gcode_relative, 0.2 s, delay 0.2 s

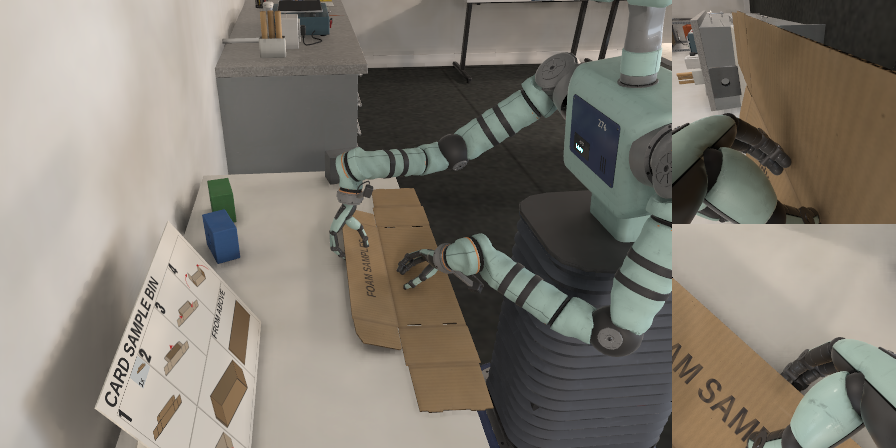R 577 -101 771, -47 27 -84, 88 14 -45, 43, tips 13 12 104, 18 69 105, 4 67 105. L 468 -13 744, 71 -1 -70, 0 100 -2, 41, tips 12 -12 104, 15 -66 105, 3 -67 105. Base. Camera 695 955 1511, -6 -84 -53, -100 7 -1

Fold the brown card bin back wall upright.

T1 G91 G1 X-13.4 Y-0.8 Z15.6 A1.6 B-4.3 C-1.8 S29.3
T1 M100 (index) 0.4 -1.1 0.6
T2 G91 G1 X0.0 Y0.0 Z0.0 A0.0 B0.0 C0.0 S43.1
